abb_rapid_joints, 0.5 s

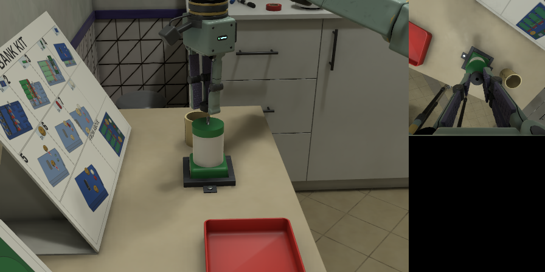R joints 54 100 -72 113 106 -102 -149, 655 26 150, 0 0 -100, 52 -86 0, 25. Torso joints 618. Camera 659 812 474, 0 -89 -45, -100 0 -1
MoveAbsJ [54.2,99.8,-72.1,112.7,106.3,-102.3,-149.4], vmax, fine, tool0;
g_MoveTo 25.0;
Set_torso [618.3];

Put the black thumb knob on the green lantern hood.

MoveAbsJ [54.2,99.4,-72.4,112.9,105.8,-102.1,-149.8], vmax, fine, tool0;
g_MoveTo 17.2;
